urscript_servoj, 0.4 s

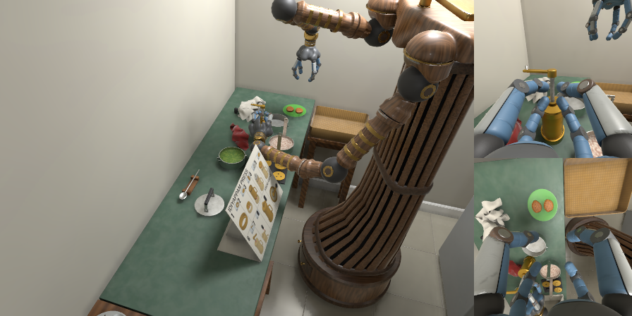R joints -10 106 111 139 -85 -64 119, 330 -526 308, 0 0 -100, -40 91 0, 83, tips 0 -51 179, 51 0 179, 0 51 179, -51 0 179. L joints 14 26 -64 68 122 -54 32, 578 -286 175, -10 -99 2, -71 9 70, 28, tips 0 24 179, 24 0 179, 0 -24 179, -24 0 179. Torso joints 511. Base. Camera 686 1341 1246, 1 -76 -65, -100 -3 1
servoj([-0.1680, 1.8499, 1.9454, 2.4209, -1.4772, -1.1192, 2.0746]) # right
rq_move(147) # right
set_thumb([0.000, -0.051, 0.179]) # right
set_index([0.051, 0.000, 0.179]) # right
set_middle([0.000, 0.051, 0.179]) # right
set_ring([-0.051, 0.000, 0.179]) # right
servoj([0.2463, 0.4622, -1.1136, 1.1803, 2.1278, -0.9370, 0.5627]) # left
rq_move(219) # left
set_thumb([0.000, 0.024, 0.179]) # left
set_index([0.024, 0.000, 0.179]) # left
set_middle([0.000, -0.024, 0.179]) # left
set_ring([-0.024, 0.000, 0.179]) # left
set_torso([0.511])
set_base([0.000, 0.000, 0.0000])

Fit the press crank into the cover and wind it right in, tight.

servoj([-0.1682, 1.8491, 1.9459, 2.4178, -1.4779, -1.1186, 2.0781]) # right
set_middle([0.001, 0.051, 0.179]) # right
servoj([0.4614, 0.6276, -1.4338, 1.5185, 1.6624, -0.7493, 1.2102]) # left
set_middle([0.000, -0.023, 0.179]) # left
set_ring([-0.024, 0.000, 0.180]) # left
set_base([0.000, 0.000, -0.0007])
